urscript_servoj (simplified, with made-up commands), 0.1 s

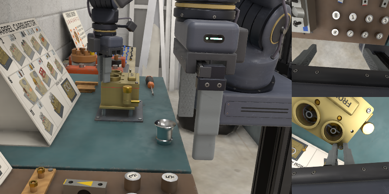R joints -11 55 30 98 -52 57 -148, 417 32 902, 0 0 -100, -64 77 0, 12. L joints 39 14 -23 93 -5 57 -59, 260 587 988, 0 0 -100, 0 -100 0, 110. Torso joints 542. Base. Camera 331 936 1128, -4 -95 -30, -100 3 5
right: servoj([-0.1995, 0.9524, 0.5251, 1.7180, -0.9004, 0.9929, -2.5839])
right: rq_move(226)
left: servoj([0.6798, 0.2444, -0.4091, 1.6171, -0.0854, 0.9933, -1.0273])
left: rq_move(0)
set_torso([0.542])
set_base([0.000, 0.000, 0.0000])

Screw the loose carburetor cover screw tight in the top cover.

right: servoj([-0.1993, 0.9537, 0.5245, 1.7168, -0.9006, 0.9934, -2.5845])
right: rq_move(254)
set_base([0.000, 0.000, 0.0001])
